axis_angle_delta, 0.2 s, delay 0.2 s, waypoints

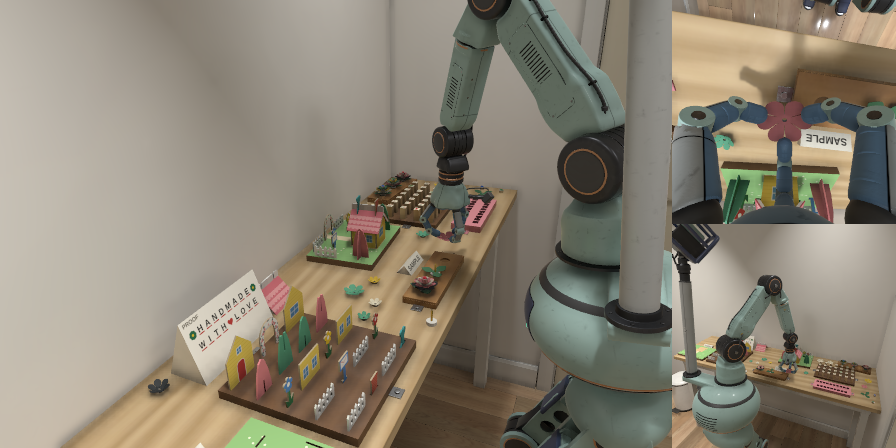R 303 -206 55, 0 -1 -100, 37 93 -1, 39, tips 0 -27 133, 24 14 132, -24 14 132. Base. Camera -5 974 616, 43 -81 -39, -89 -45 -5

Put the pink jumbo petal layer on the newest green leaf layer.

position: 1.4 8.7 1.9; rotation: 0.08 0.05 -1.00 5.6; gripper: 2.4; thumb: 0.0 0.2 -0.1; index: -0.2 -0.1 -0.1; middle: 0.2 -0.1 -0.1
base: 0.0 0.0 0.0
